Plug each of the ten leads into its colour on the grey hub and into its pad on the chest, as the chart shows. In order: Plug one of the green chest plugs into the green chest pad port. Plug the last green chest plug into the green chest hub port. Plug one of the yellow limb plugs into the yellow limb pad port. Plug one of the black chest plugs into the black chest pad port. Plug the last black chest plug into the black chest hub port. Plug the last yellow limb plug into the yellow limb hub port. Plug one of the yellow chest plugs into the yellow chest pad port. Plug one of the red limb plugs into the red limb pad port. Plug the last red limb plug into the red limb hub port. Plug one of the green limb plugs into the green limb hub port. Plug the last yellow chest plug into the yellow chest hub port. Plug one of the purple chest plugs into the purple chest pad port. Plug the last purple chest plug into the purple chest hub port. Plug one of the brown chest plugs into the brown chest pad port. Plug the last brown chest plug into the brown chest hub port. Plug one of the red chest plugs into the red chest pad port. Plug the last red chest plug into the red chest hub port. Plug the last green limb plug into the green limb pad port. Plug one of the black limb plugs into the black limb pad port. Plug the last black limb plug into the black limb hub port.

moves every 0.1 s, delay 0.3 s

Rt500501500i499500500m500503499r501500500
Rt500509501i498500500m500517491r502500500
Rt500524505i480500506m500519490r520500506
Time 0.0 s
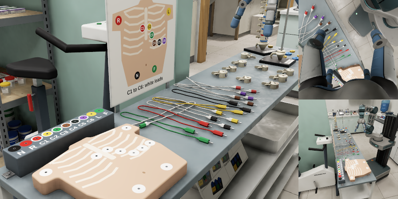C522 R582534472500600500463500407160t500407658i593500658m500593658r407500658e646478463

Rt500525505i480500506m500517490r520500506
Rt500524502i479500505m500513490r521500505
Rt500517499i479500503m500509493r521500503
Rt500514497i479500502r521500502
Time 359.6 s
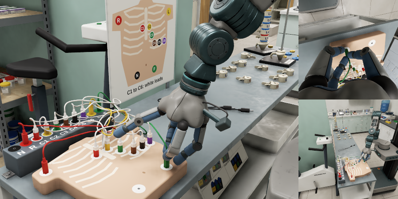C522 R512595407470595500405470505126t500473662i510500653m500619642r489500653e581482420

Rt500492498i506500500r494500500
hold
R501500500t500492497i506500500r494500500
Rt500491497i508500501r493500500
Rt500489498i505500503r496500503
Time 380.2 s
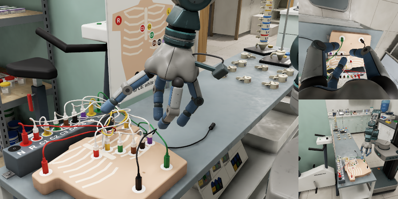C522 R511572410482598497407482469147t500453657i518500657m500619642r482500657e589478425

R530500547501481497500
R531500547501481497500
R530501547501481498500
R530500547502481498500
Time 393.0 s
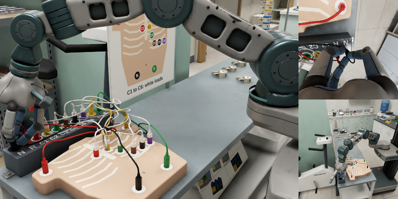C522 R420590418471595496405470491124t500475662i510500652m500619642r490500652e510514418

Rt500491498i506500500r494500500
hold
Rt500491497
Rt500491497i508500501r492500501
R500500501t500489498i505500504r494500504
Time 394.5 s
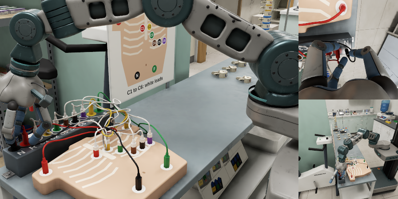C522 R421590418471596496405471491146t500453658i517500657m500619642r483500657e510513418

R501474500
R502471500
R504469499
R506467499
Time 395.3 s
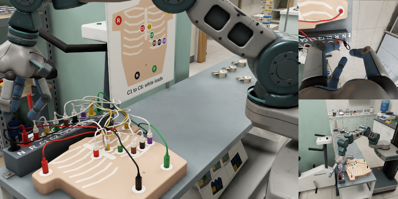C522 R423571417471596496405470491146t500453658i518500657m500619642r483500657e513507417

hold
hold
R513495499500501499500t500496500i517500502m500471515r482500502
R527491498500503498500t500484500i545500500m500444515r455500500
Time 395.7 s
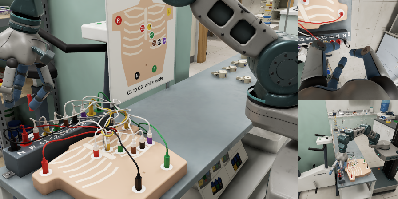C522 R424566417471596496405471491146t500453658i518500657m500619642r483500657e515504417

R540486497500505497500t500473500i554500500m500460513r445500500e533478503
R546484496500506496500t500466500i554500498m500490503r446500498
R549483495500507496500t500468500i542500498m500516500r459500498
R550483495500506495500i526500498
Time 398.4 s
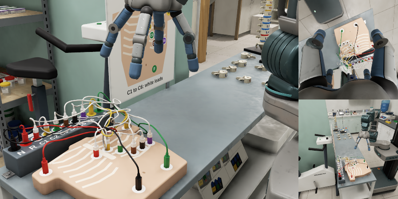C522 R501541411491600502403491524160t500407657i594500657m500594658r407500657e577477422

done
